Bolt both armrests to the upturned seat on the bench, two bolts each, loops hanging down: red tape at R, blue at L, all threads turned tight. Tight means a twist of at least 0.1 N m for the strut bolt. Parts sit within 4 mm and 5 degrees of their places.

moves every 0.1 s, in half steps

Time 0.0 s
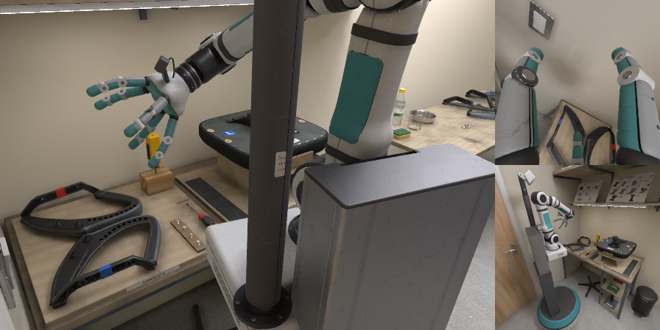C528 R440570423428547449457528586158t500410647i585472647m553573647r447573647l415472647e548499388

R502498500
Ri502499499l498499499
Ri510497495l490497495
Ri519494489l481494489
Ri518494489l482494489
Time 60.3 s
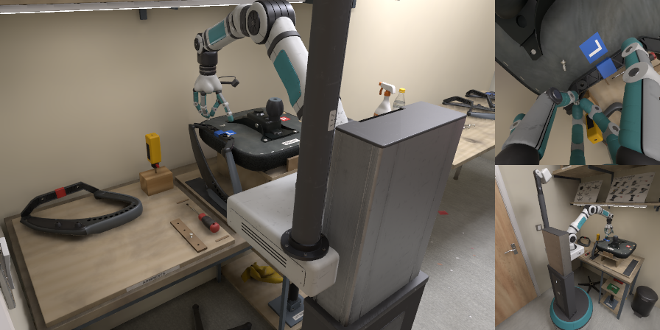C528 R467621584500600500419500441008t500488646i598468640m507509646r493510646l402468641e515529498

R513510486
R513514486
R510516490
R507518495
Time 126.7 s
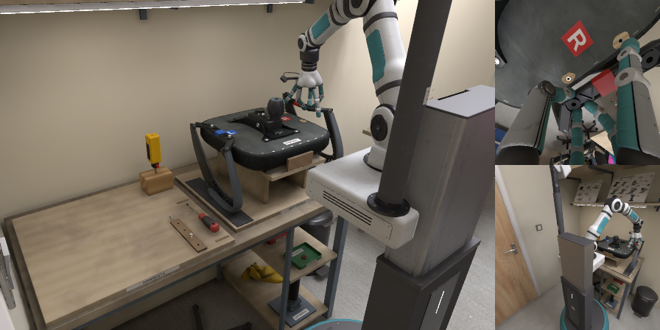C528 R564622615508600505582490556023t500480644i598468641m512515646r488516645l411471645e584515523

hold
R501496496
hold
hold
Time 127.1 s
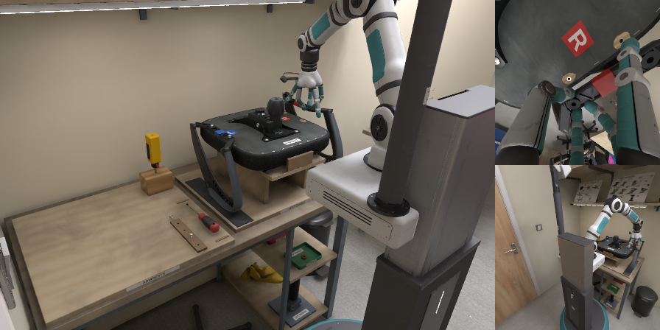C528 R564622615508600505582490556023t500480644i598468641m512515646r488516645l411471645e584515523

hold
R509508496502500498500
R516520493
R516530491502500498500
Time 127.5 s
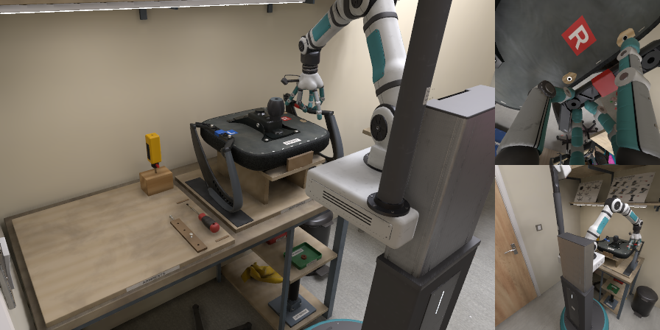C528 R566625615508599506582490556023t500480644i598468641m512515646r488516645l411471645e585515524

R512534492
R507528495
R504516499
R503506496
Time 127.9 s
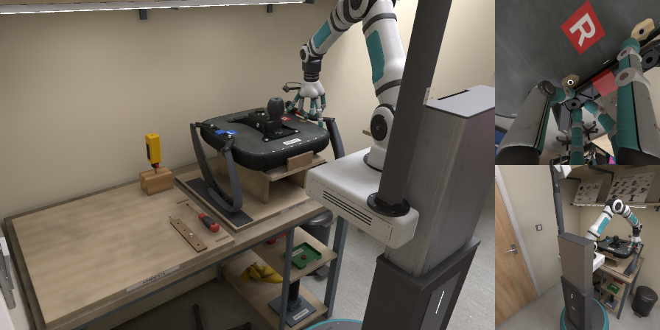C528 R567631614509599506582489556023t500480644i598468641m512515646r488516645l411471645e584516526

R503502496
hold
hold
hold
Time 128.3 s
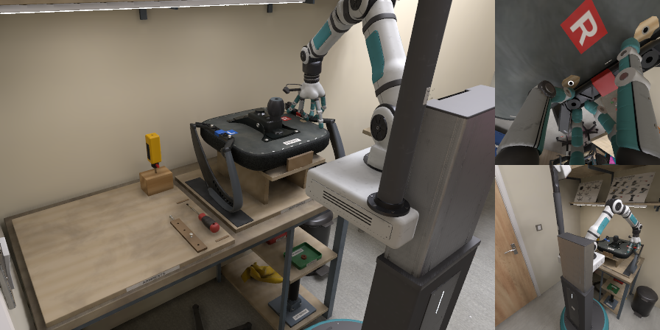C528 R568632614509599506582489556023t500480644i598468641m512515646r488516645l411471645e585516526

R500496500t500513493i501500499m498486492r501488494
R502496500500500500500t500499500i501500500m500499500r500499500
R502494498497498504500m501500500r499500500
R502492498497498505500m501501500r499501500
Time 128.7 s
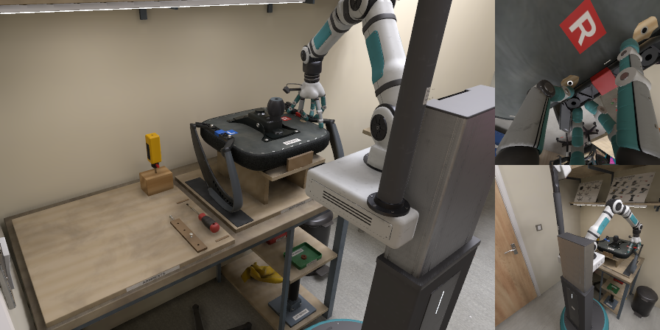C528 R568632614507600505582491557026t500477645i597468642m512516646r488517646l411471645e585517526

R500494498497498505500t500501499
R498496498494498507500t500500499i503500499m501501499r498500499
R498498500495500505500t500496500i500500501m503504500r496503500l498500499
R495500503497500505500t500489501i507498495m506509501r492509500l488496493
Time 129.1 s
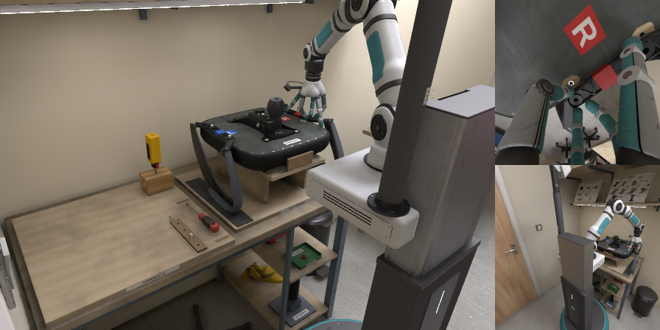C528 R567632614503600502581496558028t500477645i600468640m513517645r487518645l411471645e586517527

R491500504497500505500t500485501i507498494m508512501r489514500l485495491
R491498506497498505500t500485501i508497493m508513501r491513501l485495491
R491498506497498505500t500487501i505498496m508512500r493511501l488496491
R491500504497500505500t500488501m508511500r494509501l491497493
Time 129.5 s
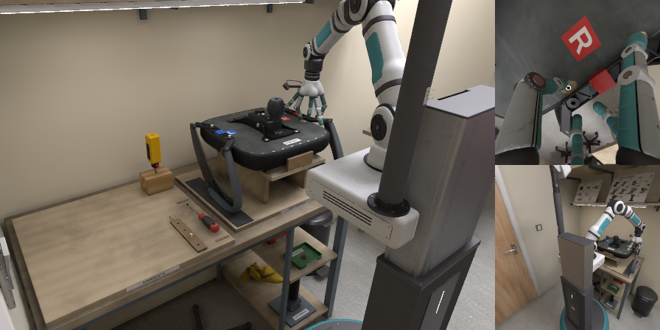C528 R565632616499600500581501559063t500459646i604466637m522531647r477532646l393465635e585519529

R491498506t500489500i505498495m507510500r494509500l496499497
R491498506t500489500m507510500r493509500l496499496
R491500504t500489500i504499497m507510500r493510500l497499497
R491500504l497499497
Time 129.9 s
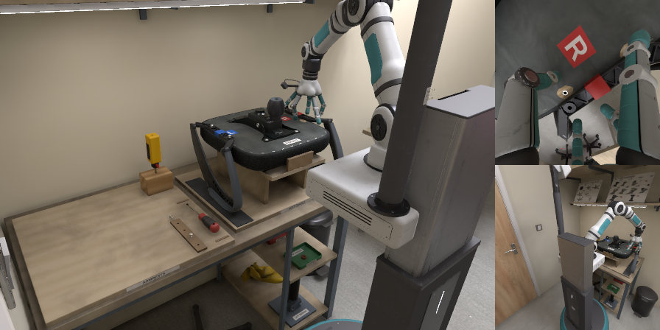C528 R562632617498600499581503559090t500446647i606465635m531542647r469542647l391464632e585520531

R491498506t500496500i504499496
R489498504i504499497r498502500
R484498497i504499496l497499497
R478498489i507498494l497499497
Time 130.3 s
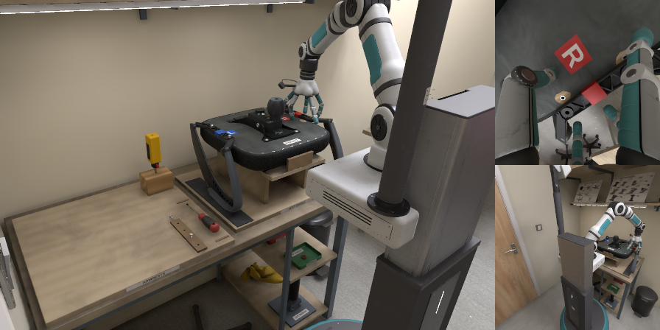C528 R560632618498600499581503559099t500442647i608465634m534546646r466546647l389464631e583521531

R475498485i504499496
R475498483
R480498486i504499496
R484500489i504498496
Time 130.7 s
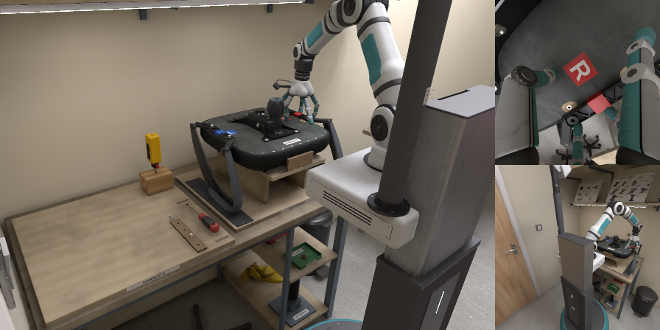C528 R555632616498600499581502559101t500442647i609465633m534546646r465549647l389464631e581520530

R491500492i504498496
Ri504498496m501500500r501496500
Ri503499497r501495500
R500498498r501495500
